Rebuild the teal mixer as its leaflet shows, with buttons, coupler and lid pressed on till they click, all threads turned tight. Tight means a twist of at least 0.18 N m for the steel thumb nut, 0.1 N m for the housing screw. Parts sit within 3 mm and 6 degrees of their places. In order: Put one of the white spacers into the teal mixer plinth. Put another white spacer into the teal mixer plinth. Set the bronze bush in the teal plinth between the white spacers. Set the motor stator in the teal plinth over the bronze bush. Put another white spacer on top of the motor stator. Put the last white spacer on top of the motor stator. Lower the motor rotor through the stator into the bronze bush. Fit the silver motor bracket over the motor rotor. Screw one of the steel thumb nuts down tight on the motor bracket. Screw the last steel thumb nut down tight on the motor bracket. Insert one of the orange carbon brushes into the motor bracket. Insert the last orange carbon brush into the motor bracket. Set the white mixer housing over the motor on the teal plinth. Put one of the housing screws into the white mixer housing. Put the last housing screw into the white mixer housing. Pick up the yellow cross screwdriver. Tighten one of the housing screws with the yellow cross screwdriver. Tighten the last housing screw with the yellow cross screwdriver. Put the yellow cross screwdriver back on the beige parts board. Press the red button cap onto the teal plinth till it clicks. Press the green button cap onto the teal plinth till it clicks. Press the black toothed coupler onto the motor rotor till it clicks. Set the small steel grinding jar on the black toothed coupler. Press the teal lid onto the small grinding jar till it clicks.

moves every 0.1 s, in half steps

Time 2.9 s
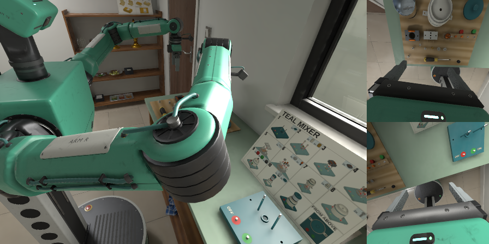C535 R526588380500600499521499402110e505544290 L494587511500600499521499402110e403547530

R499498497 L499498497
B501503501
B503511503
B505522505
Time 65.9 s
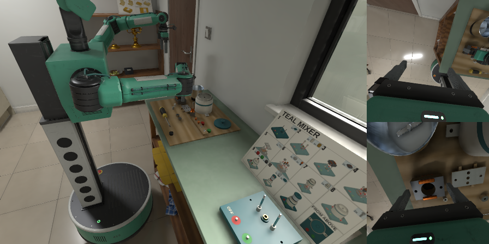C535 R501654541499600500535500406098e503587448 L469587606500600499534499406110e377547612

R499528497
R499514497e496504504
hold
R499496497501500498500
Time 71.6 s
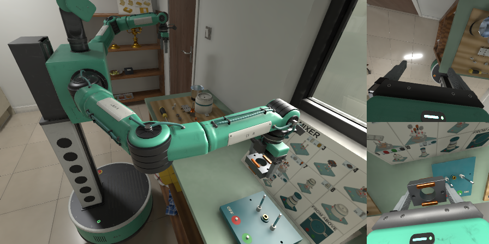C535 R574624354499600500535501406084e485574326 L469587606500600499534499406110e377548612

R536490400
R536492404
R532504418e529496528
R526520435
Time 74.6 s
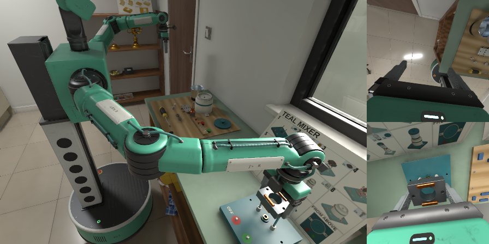C535 R576632328499600499535500406084e484576324 L469587606500600499534499406110e376547612

hold
R496490500
hold
hold
R496492503
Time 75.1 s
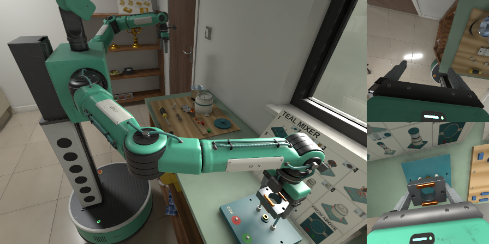C535 R576632328499600499535500406084e483576324 L469587606500600499534499406110e377547612

R496496503
R497500501
R497502501
R496502503
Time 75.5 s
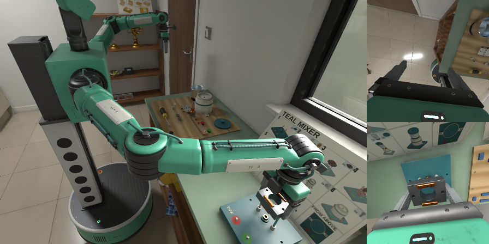C535 R576634328499600499535500406084e483577324 L469587606500600499534499406110e376547612

R496506503
R495504502
R495502502
R495502502
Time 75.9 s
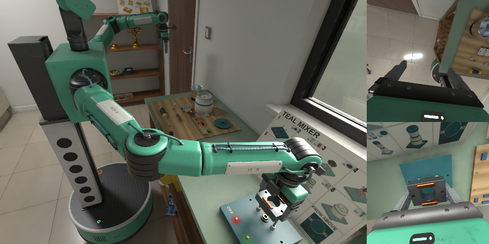C535 R576636328499600499535500406084e483577324 L469587606500600499534499406110e376547612

R496502503
hold
R497492501500500500500
hold
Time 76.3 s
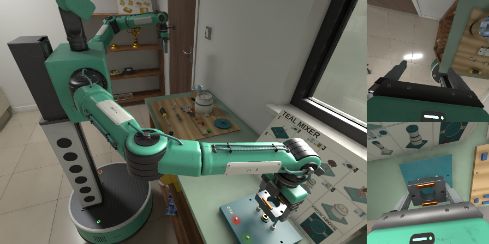C535 R576637328499600499535500406084e483578324 L469587606500600499534499406110e377547612

hold
hold
hold
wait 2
R496492504
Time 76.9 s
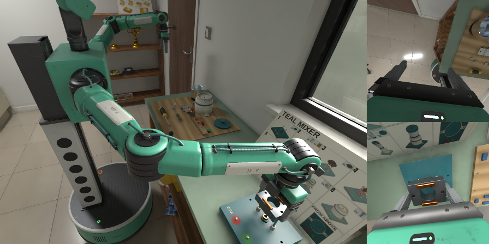C535 R576637328499600500535500406084e483578324 L469587606500600499534499406110e376547612

R494494504
hold
hold
R496492503499500502500
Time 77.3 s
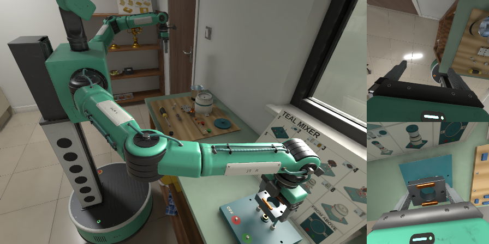C535 R576637328500600499535500406084e483578324 L469587606500600499534499406110e376547612

hold
R497492501
hold
R495492502
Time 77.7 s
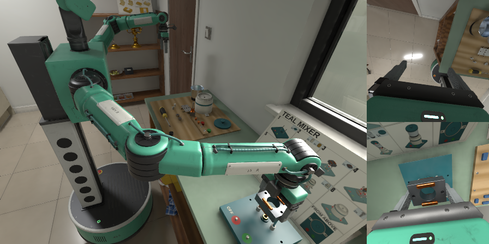C535 R576637328499600499535500406084e484578324 L469587606500600499534499406110e376547612

hold
R495494502
hold
hold
